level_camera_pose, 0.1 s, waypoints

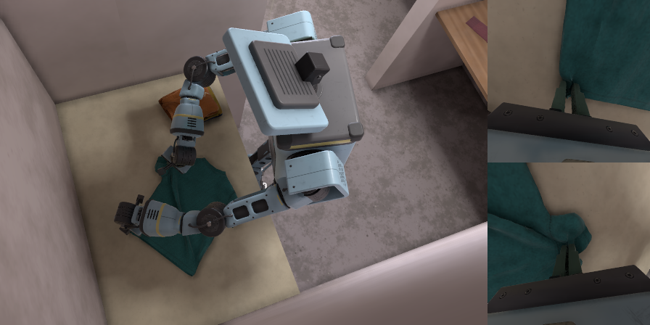R -123 1642 621, -30 93 20, -76 -36 54, 3. L -244 1656 355, 0 100 -1, 83 0 -56, 12. Base. Camera 1670, 10 93 36, 99 -11 0
R469911405470593520424464554003 L439914339500600499583500444012 B500500500

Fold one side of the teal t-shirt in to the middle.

R469910405470593521424464554000 L440915337500600500583500444001
